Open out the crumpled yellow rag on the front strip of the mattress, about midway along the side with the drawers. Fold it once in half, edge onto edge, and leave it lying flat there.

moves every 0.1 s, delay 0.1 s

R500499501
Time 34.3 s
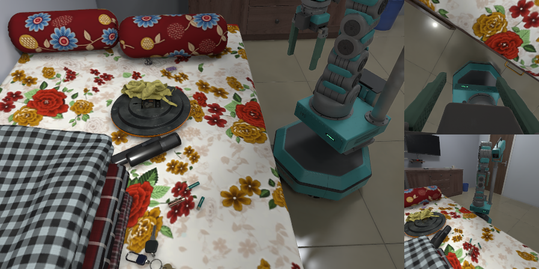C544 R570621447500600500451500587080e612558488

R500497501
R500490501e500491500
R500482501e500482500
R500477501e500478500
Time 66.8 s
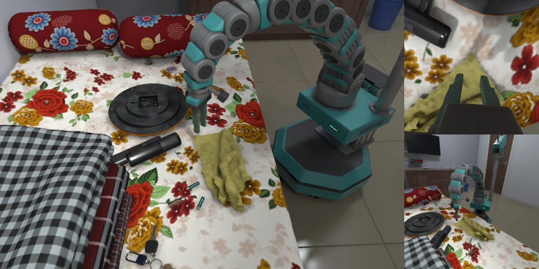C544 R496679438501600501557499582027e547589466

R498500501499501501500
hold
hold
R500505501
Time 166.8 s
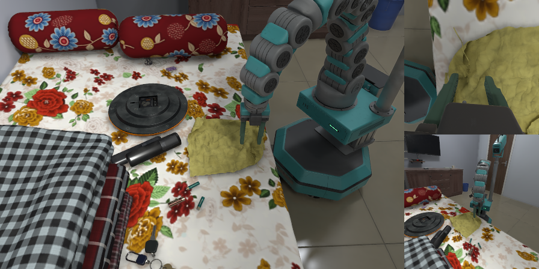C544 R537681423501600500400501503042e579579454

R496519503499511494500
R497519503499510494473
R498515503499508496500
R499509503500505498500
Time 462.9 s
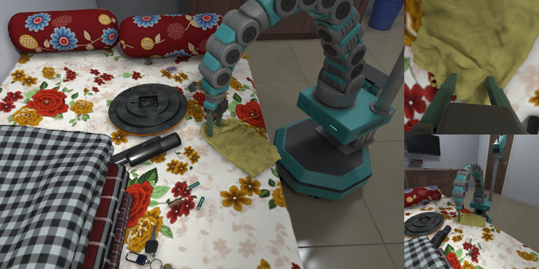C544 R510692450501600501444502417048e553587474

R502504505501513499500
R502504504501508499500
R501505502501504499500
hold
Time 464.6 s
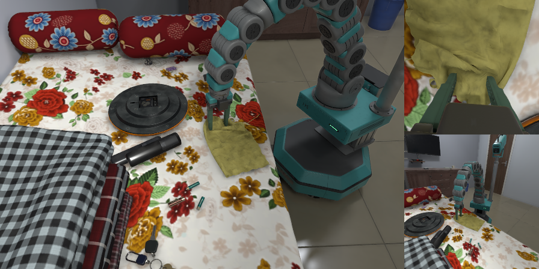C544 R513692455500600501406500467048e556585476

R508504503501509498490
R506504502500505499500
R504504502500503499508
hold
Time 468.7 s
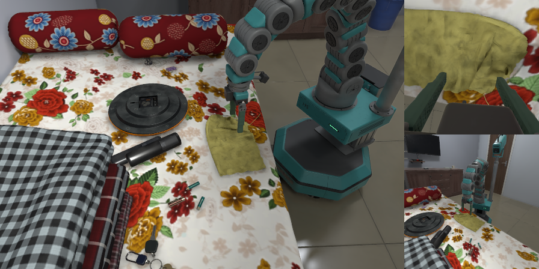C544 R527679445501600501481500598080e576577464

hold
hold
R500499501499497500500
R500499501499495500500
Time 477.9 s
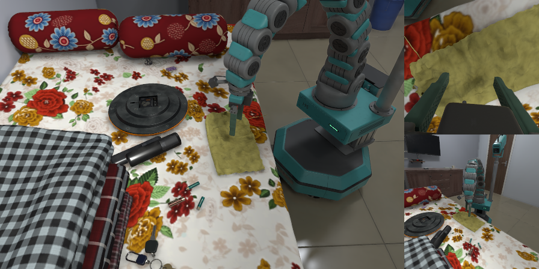C544 R527679440500600500461500408072e567577475

R502498485499517500500
R502498485500518500503
R502498485500518500500
R502497485499517500504
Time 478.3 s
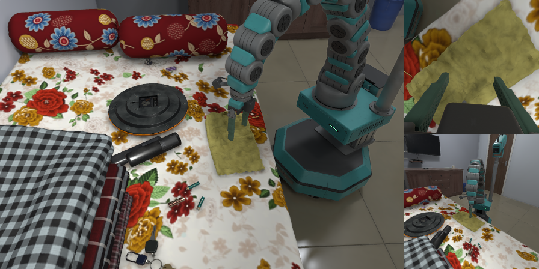C544 R528678433500600501438500422072e568578469

R502497486499517500500
R503498485500517500500
R503498485500517500500
R502498485500517500500
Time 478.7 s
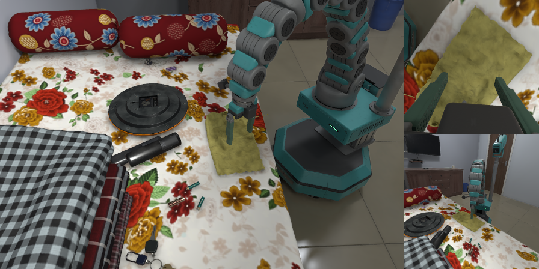C544 R529678426500600500420500440076e569578462

R502498485499517500500
R502498485499517500503
R503498486500517500500
R503498486500517500504
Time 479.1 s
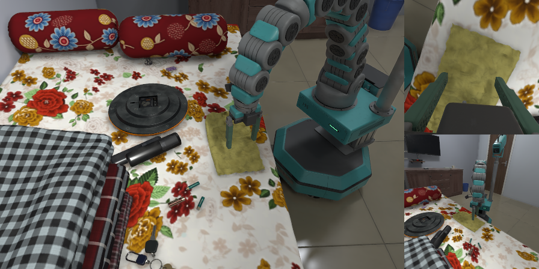C544 R529677419500600500407500463076e570579457

R502498487500516500500
R501497488499514500500
R501497491499510500500
R501498495499506500500
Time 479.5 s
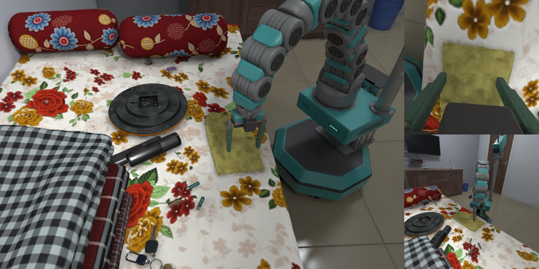C544 R530676413500600500401500485080e571580451

R500499498
hold
R500499501500500500500
hold
R501500500
R506501499
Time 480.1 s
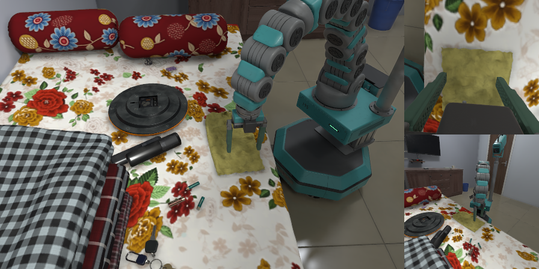C544 R530676412500600500401500489080e571581450

R512503498
R521506497
R527509495
R525508496
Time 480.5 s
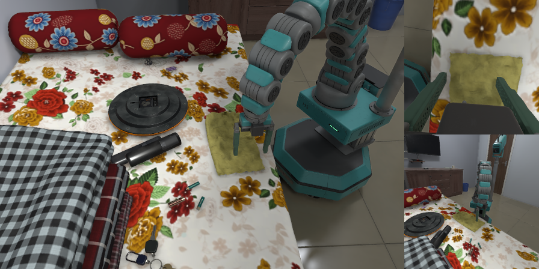C544 R537679411500600500401500489080e574580449

R516505497
R507502499
hold
hold
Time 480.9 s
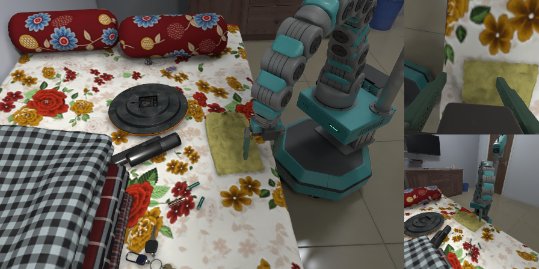C544 R543681409500600500401500489080e579580448

R500502500500499500486
R499505500500499500469
R499507500
R499508500500500500460
R500508500500500500460
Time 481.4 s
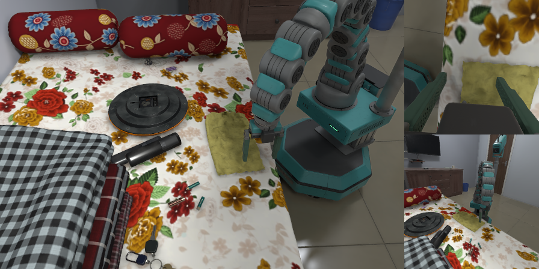C544 R543683409500600500401500488079e579581447

R500508500500500500460
R500508500500500500461
R499509499
R499511499
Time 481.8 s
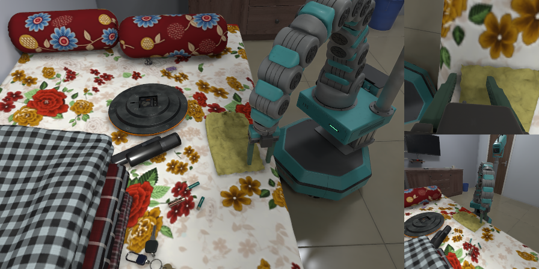C544 R542688409500600500401500488043e577584446

R500511500
R500506500
R500501500
hold
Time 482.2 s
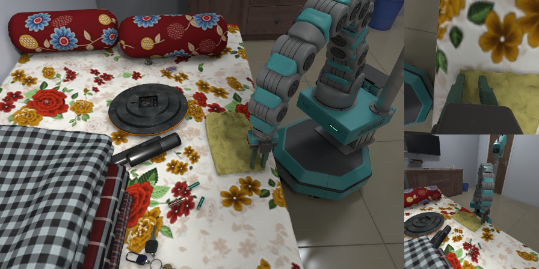C544 R542692408500600500401500488022e576586444

hold
hold
R500500501
R500501501500500500492
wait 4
R501500501500500500504
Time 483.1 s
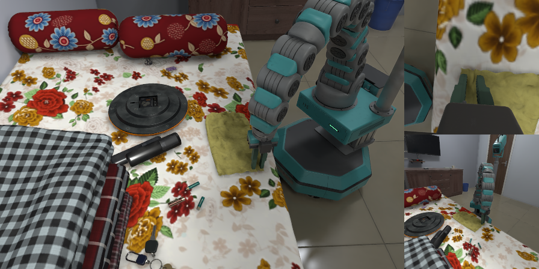C544 R542692408500600500401500488014e576586444

R501501501500500500497
hold
hold
R500500501
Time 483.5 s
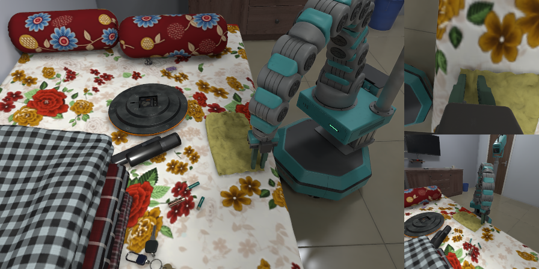C544 R542692408500600500401500488018e577586444

hold
R501501501
R501501501500500500497
hold
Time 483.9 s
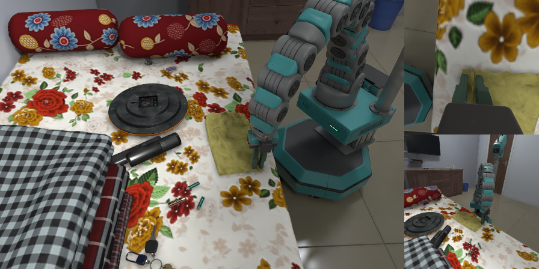C544 R542692408500600500401500488012e577586444

R500501501500500499503
hold
R501501501500500500497
hold
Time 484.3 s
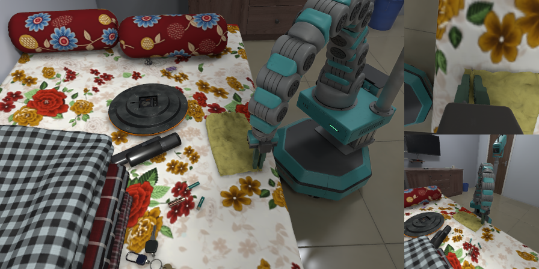C544 R542692408500600500401500488007e576586444

hold
R500500501500500500496
R500501501
R500501501500500499505
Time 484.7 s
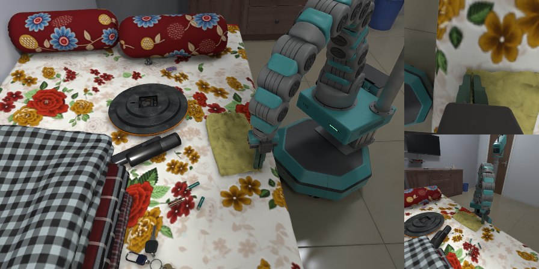C544 R542692408500600500401500488003e577586444

R500501501500500499495
hold
hold
hold
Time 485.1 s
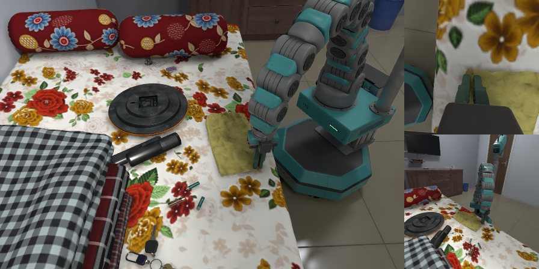C544 R542692408500600500401500488005e576586444

hold
hold
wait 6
R499495501
R497491502
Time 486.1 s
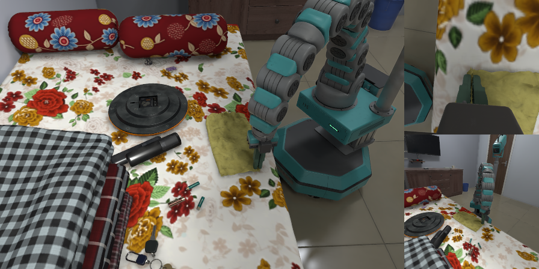C544 R542692408500600500401500488003e576586444

R492485503
R487482503499500501500
R487484503
R491488503500500500500
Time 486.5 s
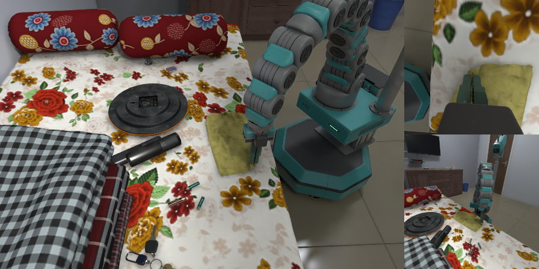C544 R538686409500600500401500488003e575584446

R495494501
R498498500
hold
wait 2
R500498501498500500500
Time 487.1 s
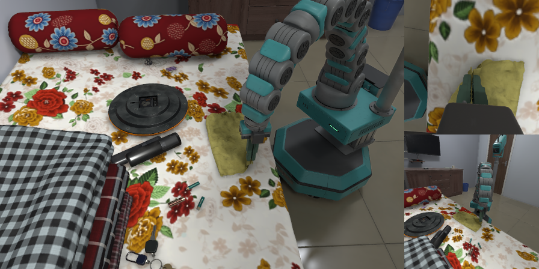C544 R536684409500600500401500488003e574583447

R500498502495500499500
R499496504491500499500
R498494505487500499500
R498494505484500498500
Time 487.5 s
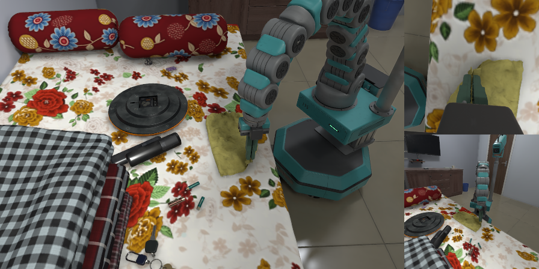C544 R536683410501600490401500488003e572582452

R499495506483500497500
R498492505483500498500
R499492506483500498500
R497493505484500498500
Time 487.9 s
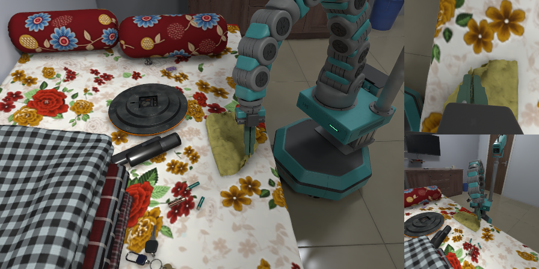C544 R535680412504594465401500488003e567580471

R498494506486500498500
R499495504489500499500
R500496502493500499500
R500498501497500500500
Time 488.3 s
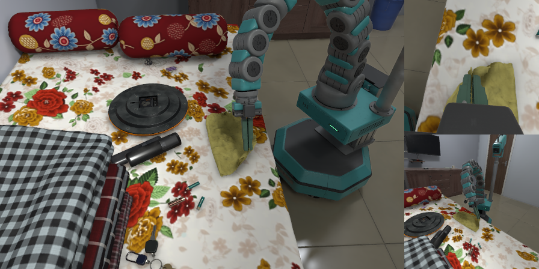C544 R534678414506585448401500488003e562584489

R500499501
hold
hold
R498499503498500500500
R497499506495500499500
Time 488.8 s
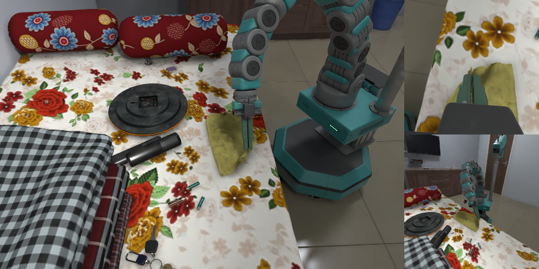C544 R534678414506585447401500488003e562585491

R495498509492500499500
R494498511490500499500
R495498510491500499500
R498499507494500499500
